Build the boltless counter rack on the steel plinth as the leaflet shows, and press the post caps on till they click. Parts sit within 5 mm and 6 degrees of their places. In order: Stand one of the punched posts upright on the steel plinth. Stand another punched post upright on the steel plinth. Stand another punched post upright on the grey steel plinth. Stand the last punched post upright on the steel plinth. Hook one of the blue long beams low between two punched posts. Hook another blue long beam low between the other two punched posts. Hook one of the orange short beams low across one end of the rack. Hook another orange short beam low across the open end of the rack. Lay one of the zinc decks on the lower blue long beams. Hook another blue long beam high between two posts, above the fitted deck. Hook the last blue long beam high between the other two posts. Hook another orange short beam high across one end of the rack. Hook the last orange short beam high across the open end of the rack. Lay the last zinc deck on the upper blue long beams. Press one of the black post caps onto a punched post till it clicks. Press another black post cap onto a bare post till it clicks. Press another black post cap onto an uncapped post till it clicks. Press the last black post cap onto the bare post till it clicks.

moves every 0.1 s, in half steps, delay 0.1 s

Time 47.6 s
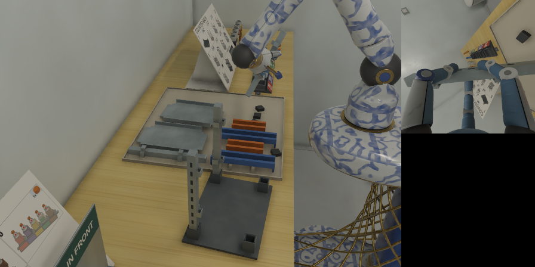C534 R557631562541539583418555515034t500470647i530511648m490508642e582543511

hold
R499500502501502498500
hold
hold
B500503500
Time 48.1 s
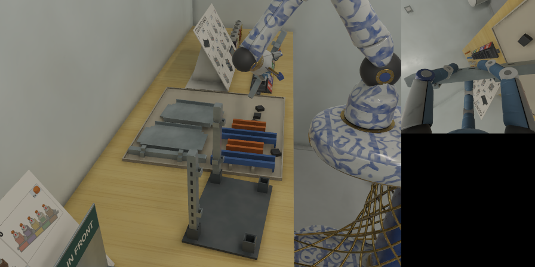C534 R557631562542538583418556516034t500470647i530511648m490508642e581543511

B500508500
B500514500
B500520500
R501498498 B499525500
B499530500
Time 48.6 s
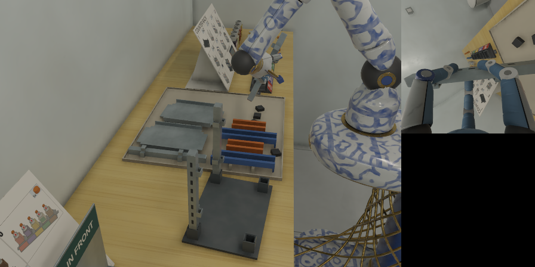C534 R555631554542538582418556516034t500470647i530511648m490508642e580543502

B499535501
B500539501
B500543500
B499547500
B499549501
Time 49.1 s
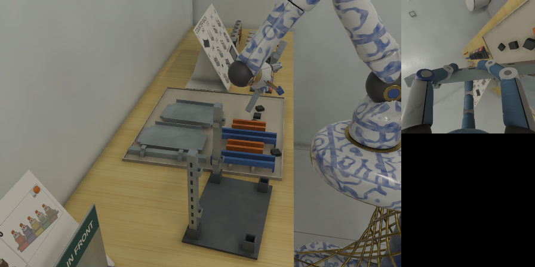C534 R551631532542538583418556516034t500470647i530511648m490508642e576543481

B499551501
B499552500
B499553500
B499553501
B499554500
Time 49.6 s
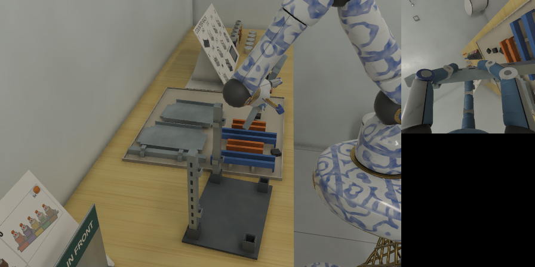C534 R546631503542538583418556516034t500470647i530511648m490508642e571543452

B499552500
B499550501
B499548501
B499544500
B500540500
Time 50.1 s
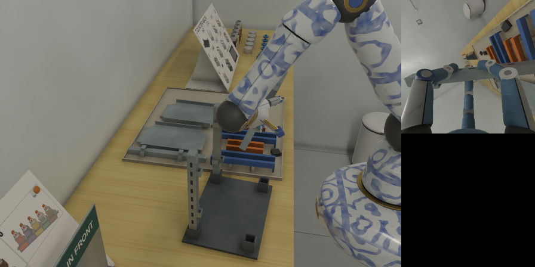C534 R541631476542538583418556516034t500470647i530511648m490508642e566543426

B500536500
B499532500
B499527501
B500522501
B500516500
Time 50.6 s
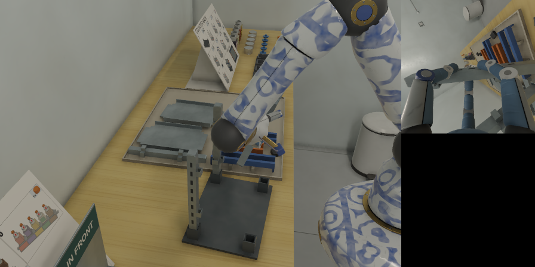C534 R538631460541538583418556516034t500470647i530511648m490508642e563543409

B500510500
hold
hold
hold
hold
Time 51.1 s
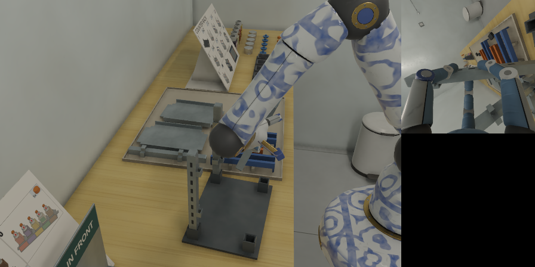C534 R538631458541538583418556516034t500470647i530511648m490508642e563543407

hold
hold
R509504500509498482500
R517510497519496460500
R520516496522494449500
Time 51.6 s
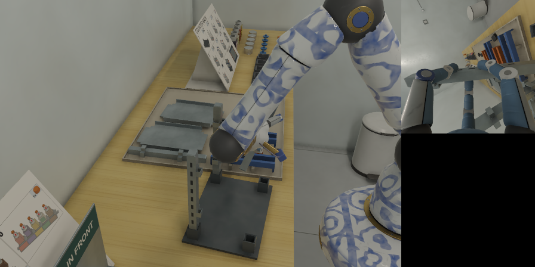C534 R540632458545526586427566518034t500470647i531511648m490508642e557547406

R521520497523494447500
R519532498519496460500
R512542499510496478500
R504530500504498491500
hold
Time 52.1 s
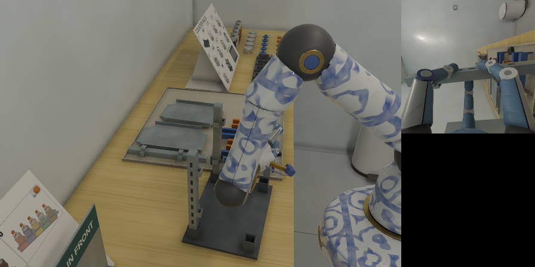C534 R543639457545500589449582526034t500470647i530511648m490508642e543562404

R502500501
hold
hold
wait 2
R495502491498498504500
R490504484497498505500
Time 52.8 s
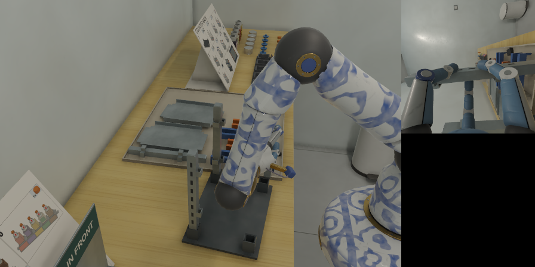C534 R543639457545500589448582526034t500470647i530511648m490508642e543562404

R491508487
R495514496499500502500
R500520500
R500524500
R500528500
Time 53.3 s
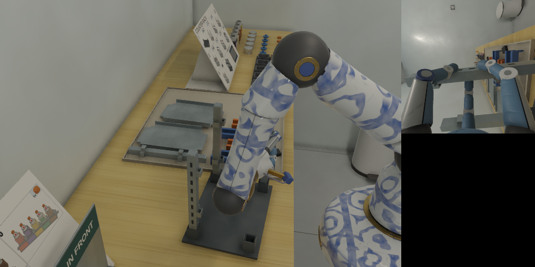C534 R542643455545503589446581524034t500470647i530511648m490508642e541565403

R500530500
R500526500
R500518500
R500510500
hold
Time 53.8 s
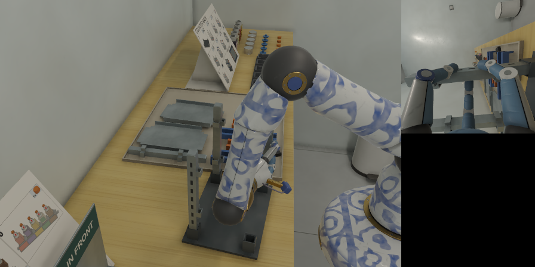C534 R542650455545502589446581525034t500470647i530511648m490507642e537570403

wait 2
Rt500502500i497502500m507495496
Rt500501500i500501500m501500500
Rt500499500i501501500m499500500
Rt500498500i502502500m499501500
Rm499501500
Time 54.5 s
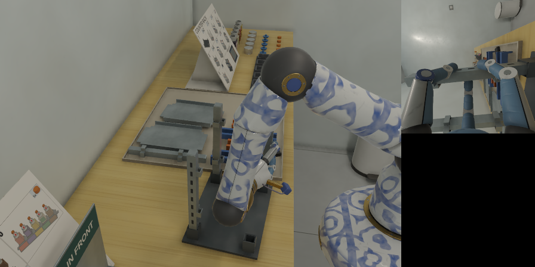C534 R542650455544503590446581524038t500467648i532511648m488508642e537570403

hold
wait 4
R497500488
R492498474497498501500
R482496463486500506500t500501500
R473492463472500513500t500502500e531452508
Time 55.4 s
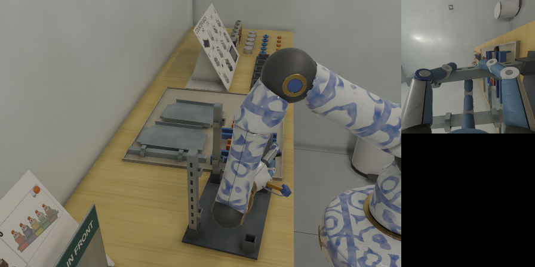C534 R541650451544505590445581522040t500467648i533512648m487509643e539568401

R471488477457500521500t500502499i497501499m493503501e555424529
R475488492442500528500t500502499i495502499m490505503e578408542
R471486500438498528500i495502499m489505503e591410546
R464486501436496527500i496502500m492504503
R449488500435490524500
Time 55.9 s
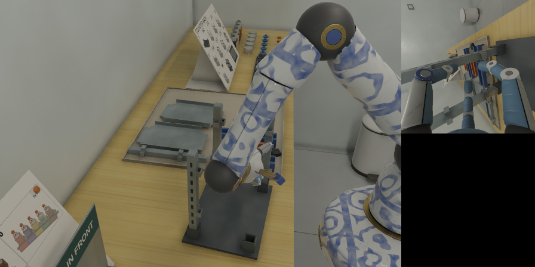C534 R532649446537554575428568485042t500469647i528514647m478513645e559547411

R436490500435484520500i498501500
R418492500435476515500
R404496501438468513500m499501500
R395496501444462511500
R392498499447454508500
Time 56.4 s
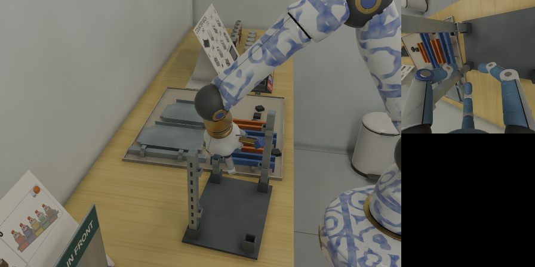C534 R510648445514592536429535439044t500469647i526515647m475515646e568543423

R393500497456446503500
R393502496466438501500
R400504496475434501500e452568554
R407508495481432502500
R418518496488432503500
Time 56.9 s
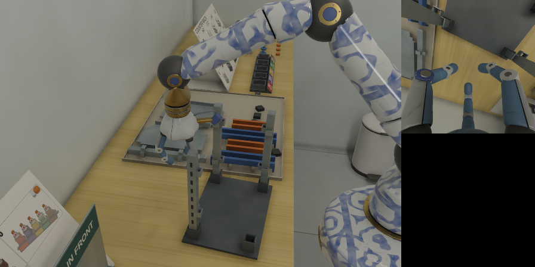C534 R481647443502600507474507404044t500469647i526515647m474515646e556560438

R427530494490432502500
R440542496493430501500
R453554497496430500500
R463564498500430500500
R472570498502430501500
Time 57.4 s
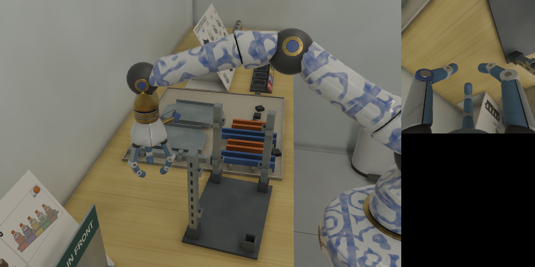C534 R464657443500600500538500407044t500469647i526515647m474515646e543579439

R479566497502438501500
R484556497500448500500
R490534497500470500500
hold
hold
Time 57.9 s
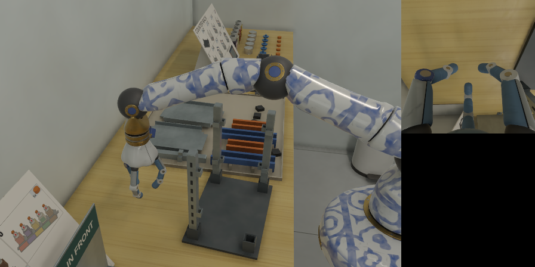C534 R460670442501600500574499433044t500469647i526515647m474515646e539589439

hold
R500502500
B500496500
B500489500
B500480500
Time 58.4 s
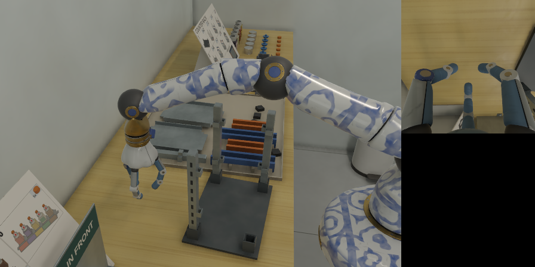C534 R460670443500600500574500432044t500469647i526515647m474515646e539589441

B501472499
B501465499
B501459500
B501453500
B501448499
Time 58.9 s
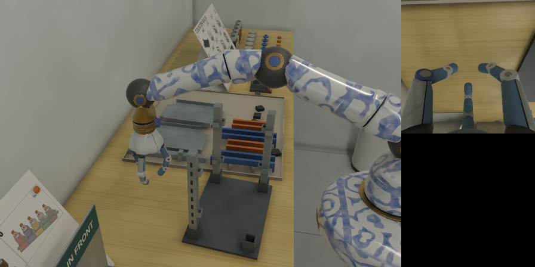C534 R463670461500600500574500432044t500469647i526515647m474515646e543589461

B501444499
B501442500
B501440500
B501440499
B501441499
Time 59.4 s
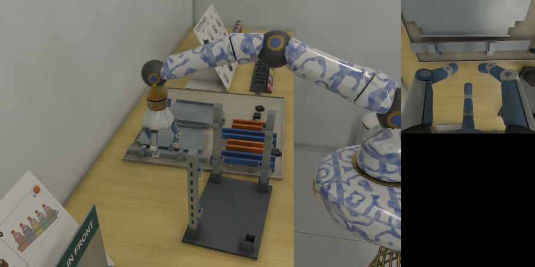C534 R469670493500600500573500432044t500469647i526515647m474515646e548589493

B501443499
B501447499
B501451500
B501457500
B500463499
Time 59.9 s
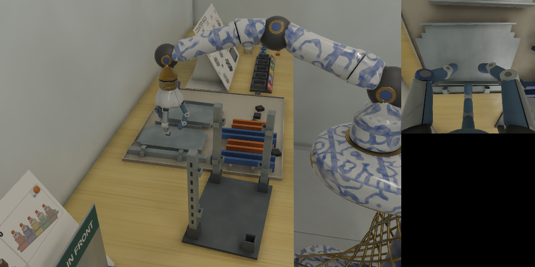C534 R474670522500600500573500432044t500469647i526515647m474515646e553589521

B500471499
B500478500
B501486500
hold
hold
